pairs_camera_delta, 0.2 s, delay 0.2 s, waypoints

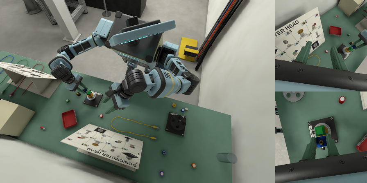R -379 -10 922, 38 52 77, -29 85 -43, 25. L -146 70 607, -68 53 52, -35 -84 40, 48. Base. Camera 986, 3 -43 -90

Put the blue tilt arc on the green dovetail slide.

R: position x=+5 y=+4 z=+4 rotation rx=+0.1 ry=+0.3 rz=+0.2 grip=-12 | L: position x=+0 y=+0 z=+1 | base forward=+0 left=+0 turn_left=+0.0
